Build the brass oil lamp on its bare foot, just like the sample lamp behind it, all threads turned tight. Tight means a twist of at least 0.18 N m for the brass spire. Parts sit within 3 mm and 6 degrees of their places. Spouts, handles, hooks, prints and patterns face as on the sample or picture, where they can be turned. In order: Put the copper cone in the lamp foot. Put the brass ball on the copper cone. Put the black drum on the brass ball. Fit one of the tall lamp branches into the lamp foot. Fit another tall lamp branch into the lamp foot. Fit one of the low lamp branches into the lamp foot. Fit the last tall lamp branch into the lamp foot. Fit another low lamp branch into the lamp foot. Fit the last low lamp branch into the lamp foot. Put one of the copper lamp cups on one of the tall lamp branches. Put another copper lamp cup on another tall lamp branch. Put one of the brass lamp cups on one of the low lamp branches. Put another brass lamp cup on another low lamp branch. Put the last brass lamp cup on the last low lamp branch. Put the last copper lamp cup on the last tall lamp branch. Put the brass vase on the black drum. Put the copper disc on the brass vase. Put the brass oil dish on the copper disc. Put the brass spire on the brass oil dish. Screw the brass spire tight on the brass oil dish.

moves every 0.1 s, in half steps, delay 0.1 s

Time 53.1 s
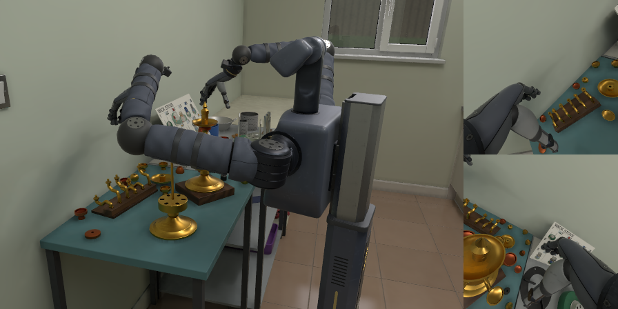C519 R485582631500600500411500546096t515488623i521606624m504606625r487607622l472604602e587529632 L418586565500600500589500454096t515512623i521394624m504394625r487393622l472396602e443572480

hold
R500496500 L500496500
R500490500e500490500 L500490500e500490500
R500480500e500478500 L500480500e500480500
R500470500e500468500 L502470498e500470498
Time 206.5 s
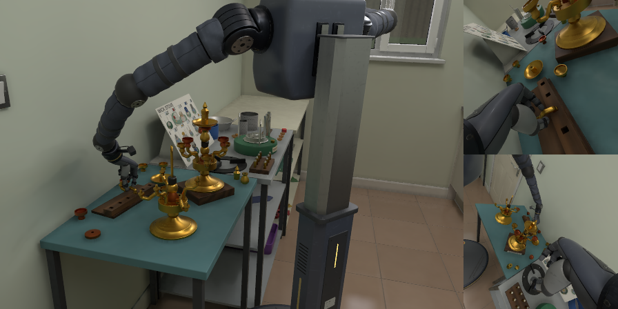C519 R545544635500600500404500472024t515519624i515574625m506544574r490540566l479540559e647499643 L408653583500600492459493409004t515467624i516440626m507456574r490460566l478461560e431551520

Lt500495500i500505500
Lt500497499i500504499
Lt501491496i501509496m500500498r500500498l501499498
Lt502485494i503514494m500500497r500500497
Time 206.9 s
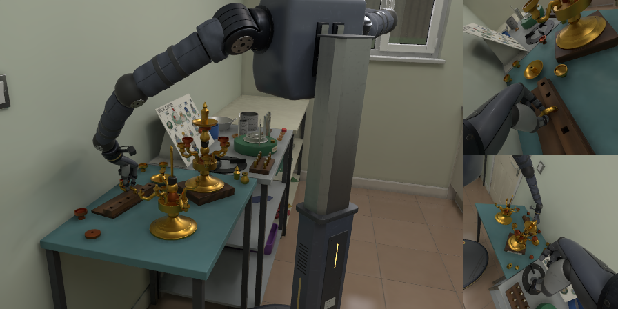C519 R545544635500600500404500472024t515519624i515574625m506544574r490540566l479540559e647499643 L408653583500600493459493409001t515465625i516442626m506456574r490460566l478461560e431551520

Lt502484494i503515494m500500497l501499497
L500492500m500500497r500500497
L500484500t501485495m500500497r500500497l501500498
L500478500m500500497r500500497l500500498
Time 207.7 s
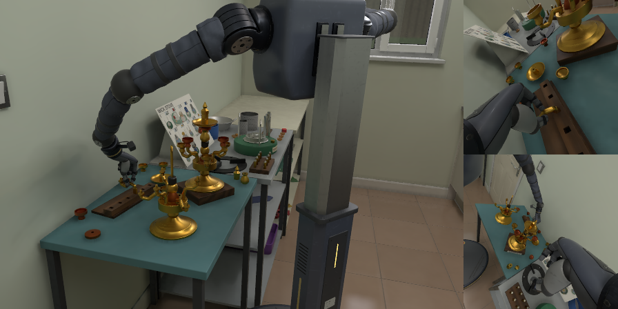C519 R545544635500600500404500472024t515519624i515574625m506544574r490540566l479540559e647499643 L408647583500600493459493409000t515464624i517443625m507456566r490460559l478460553e429547517

L500496500
Lt502485495m500499498r500499499l500499498
hold
L500496500
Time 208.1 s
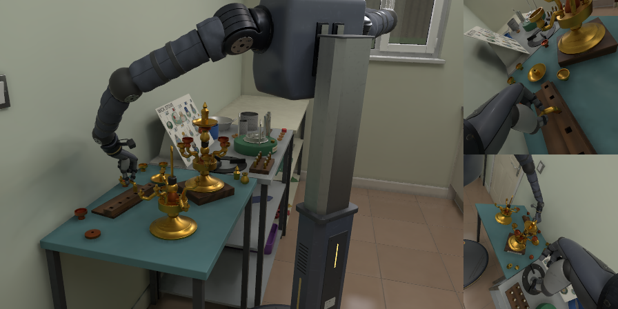C519 R545544635500600500404500472024t515519624i515574625m506544574r490540566l479540559e647499643 L408647583500600492459493409000t515464624i517442625m507455563r490459557l478458551e429546517

L504488496500504500500r500499499
L512478492500510502500e488478488
L528476486500522502500e488474482
L542478480502532500500e490478478
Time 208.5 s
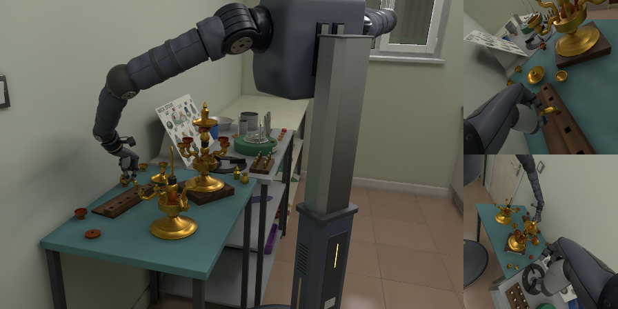C519 R545544635500600500404500472024t515519624i515574625m506544574r490540566l479540559e647499643 L411643582499600493452493413000t515464624i517442625m507455563r490458556l478458551e427543514

L550482475502536500500
L548480475500536500500
L548482475500538500500
L548482475500538500500
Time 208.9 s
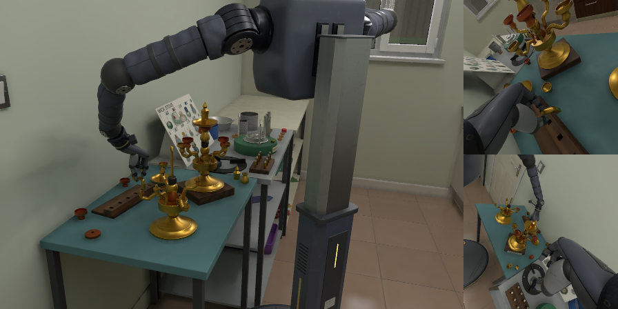C519 R545544635500600500404500472024t515519624i515574625m506544574r490540566l479540559e647499643 L421639577497600494430493429000t515464624i517442625m507455563r490458556l478458551e426539509

L548482473500538500500t503485495r500499500
L548482473502536500500
L548482471502536500500
L548484471500538500500
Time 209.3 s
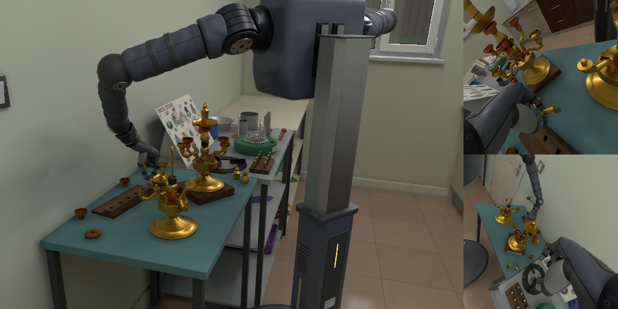C519 R545544635500600500404500472024t515519624i515574625m506544574r490540566l479540559e647499643 L433635570494600497411493454000t516464624i517442625m507455563r490457556l478458551e425536505

L546484473500538500500e496484492
L546484473500538500500e496482492
L544482470502536500500e496484490
L544482468502536500500
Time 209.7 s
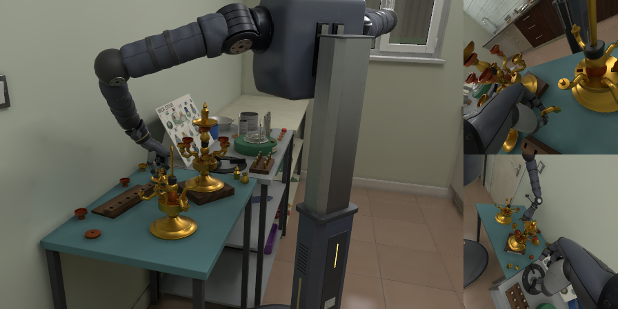C519 R545544635500600500404500471024t515519624i515574625m506544574r490540566l479540559e647500643 L443632564493600499402493480000t516464624i517442625m507455563r490457556l478458551e424532503

L544484470502538500500
L544484468500538500500
L544484468500536500500
L542484468500536500500
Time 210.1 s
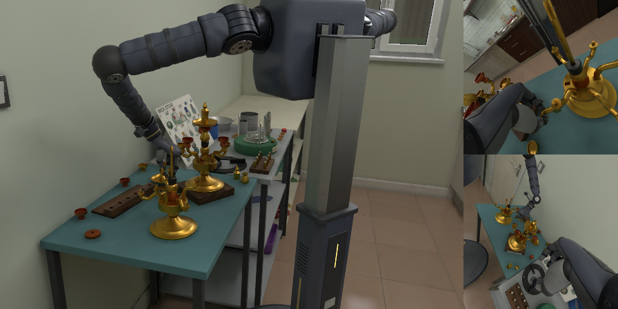C519 R545544635500600500404500472024t515519624i515574625m506544574r490540566l479540559e647500643 L452628557493600502401493508000t516464624i517442625m507455563r490457556l478458551e424531501

L540484468500538498500
L540484466502538498500
L540486464502536500500
L538488466500534500500
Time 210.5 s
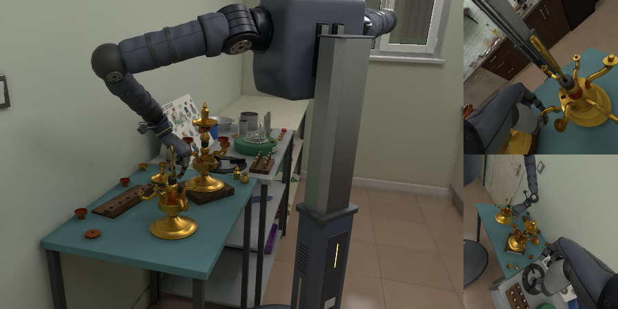C519 R545544635500600500404500472024t515519624i515574625m506544574r490540566l479540559e647500643 L460626551494600505406493532000t516464624i517442625m507455563r490457556l478458551e424530499

L528494470500528500500
L514504472500518498500
L502512476500508498500
L494516482
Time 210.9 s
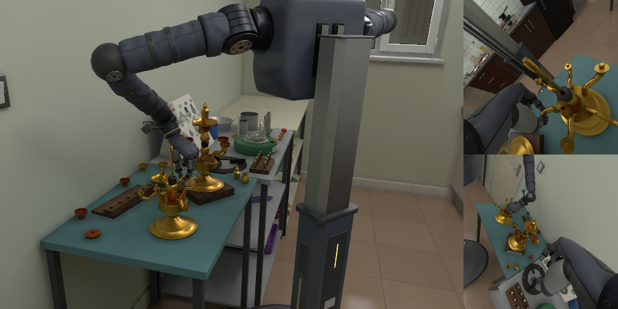C519 R545544635500600500404500471024t515519624i515574625m506544574r490540566l479540559e647500643 L464626545495600506411493546000t516464624i517442625m507455563r490457556l478458551e425530498

L496510490
hold
hold
hold
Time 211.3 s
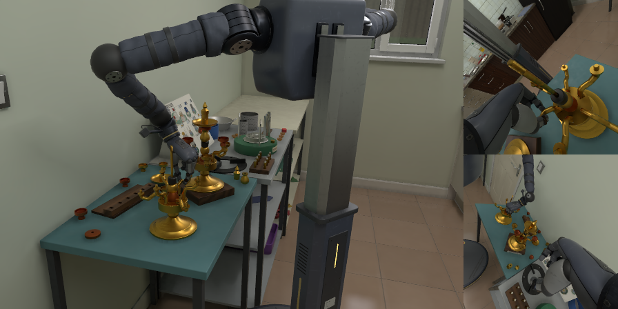C519 R545544635500600500404500472024t515519624i515574625m506544574r490540566l479540559e647500643 L463627544496600506411493545000t516464624i517442625m507455563r490457556l478458551e425530497

hold
L498502502500500498500
L498506502498498496500
L500506502498496496500
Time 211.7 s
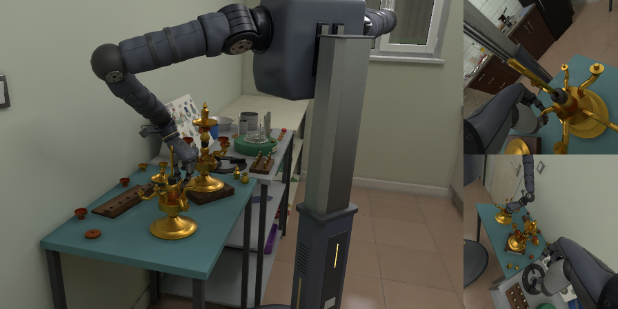C519 R545544635500600500404500472024t515519624i515574625m506544574r490540566l479540559e647500643 L463628544497600506411495545000t516464624i517442625m507455563r490457556l478458551e425530498

L500504500500498498500
L502504500
L502506500
L500506500
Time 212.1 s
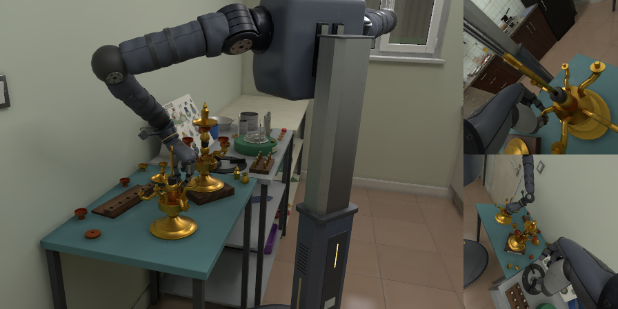C519 R545544635500600500404500472024t515519624i515574625m506544574r490540566l479540559e647500643 L463629544498600506410496544000t516464624i517442625m507455563r490457556l478458551e425531498

L500506498
hold
hold
hold
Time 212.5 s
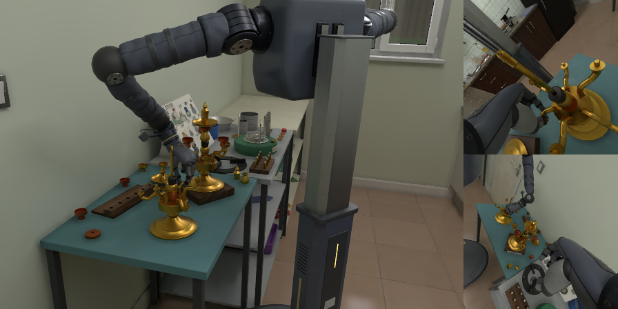C519 R545544635500600500404500472024t515519624i515574625m506544574r490540566l479540559e647500643 L463630544498600505410496544000t516464624i517442625m507455563r490457556l478458551e425531498

L500506502
L500512502e498502512
L500516500
L500516500t502489497i501511496
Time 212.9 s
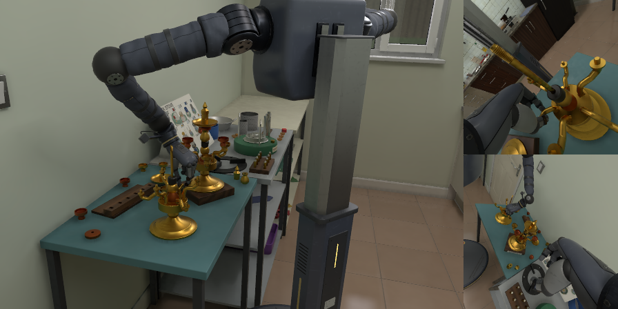C519 R545544635500600500404500472024t515519624i515574625m506544574r490540566l479540559e647500643 L463633544498600505410496544000t516464624i517442625m507455563r490457556l478458551e425532500

Lt501496499i500504499
Lt500501500i500499500
Lt500502500i500498500
Lt500503500i500497500
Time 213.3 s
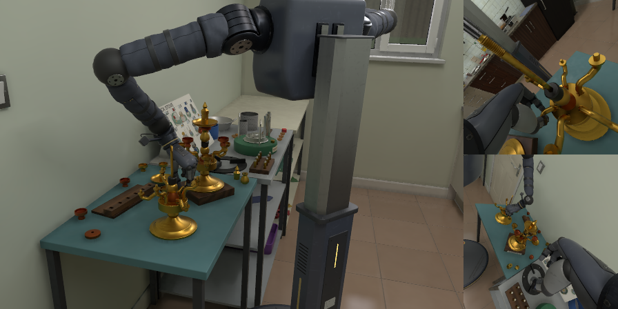C519 R545544635500600500404500472024t515519624i515574625m506544574r490540566l479540559e647500643 L463634544498600506410496544004t516467624i517440626m507455563r490457556l478458551e425533501

Lt500504500i500496500
Lt500503500m500500502r500501501l500501501
Li499498500m500500504r500500503
Li499499500m500500506r500501504l501502505
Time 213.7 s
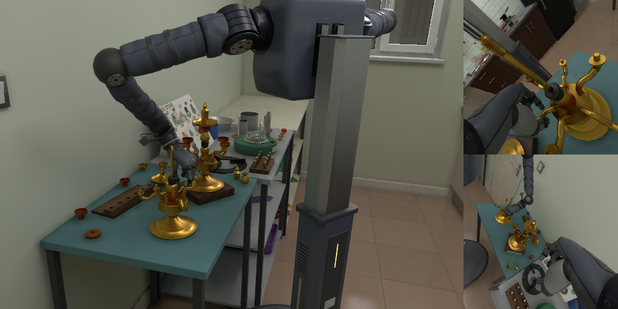C519 R545544635500600500404500472024t515519624i515574625m506544574r490540566l479540559e647500643 L463634544498600506410496544009t516470624i516437626m507455566r490457558l478459552e425533501

Lt500501500m500503505l501501504
L500498500m500502505r500503504
L500490502t499501500m499500505r500502504l500501504
L500482508r500502503l500501504
